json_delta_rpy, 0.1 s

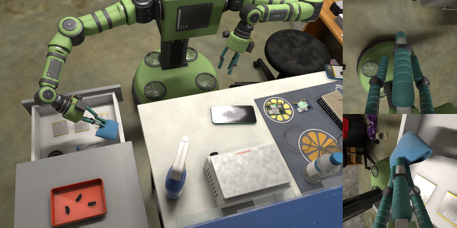R 459 -462 108, 29 72 -63, 69 -61 -39, 8. L 363 84 203, 30 -30 -90, 44 -80 41, 46. Camera 1010 -369 1051, -48 17 -86, 25 97 5

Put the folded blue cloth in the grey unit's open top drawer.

{"right": {"position": {"x": 0.0, "y": 0.0, "z": -5.4}, "grip": 0.04}}
